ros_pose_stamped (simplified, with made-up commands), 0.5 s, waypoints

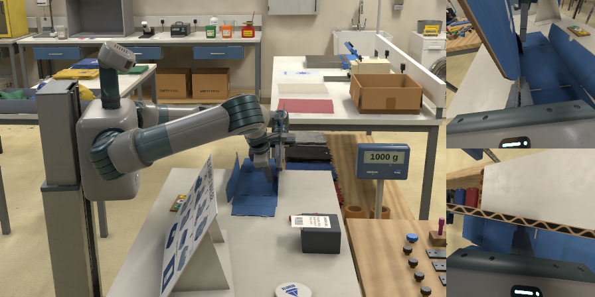R 601 53 859, 28 41 -87, -16 -87 -46, 0. L 664 240 831, -16 -83 -53, -98 19 0, 3. Base. Camera 308 -1780 1617, 6 94 -33, 100 -7 -2
right_pose: {position: {x: 0.6007, y: 0.0535, z: 0.8591}, orientation: {x: -0.960, y: 0.112, z: -0.120, w: 0.227}}
right_gripper: {position: 0.0000}
left_pose: {position: {x: 0.6645, y: 0.2397, z: 0.8314}, orientation: {x: 0.558, y: -0.674, z: 0.307, w: 0.375}}
left_gripper: {position: 0.0027}
base: {forward: 0.0000, left: 0.0000, turn_left: 0.000}

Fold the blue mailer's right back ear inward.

right_pose: {position: {x: 0.6103, y: 0.0588, z: 0.8587}, orientation: {x: -0.960, y: 0.111, z: -0.115, w: 0.231}}
left_pose: {position: {x: 0.6643, y: 0.2392, z: 0.8294}, orientation: {x: 0.558, y: -0.674, z: 0.310, w: 0.373}}
left_gripper: {position: 0.0000}
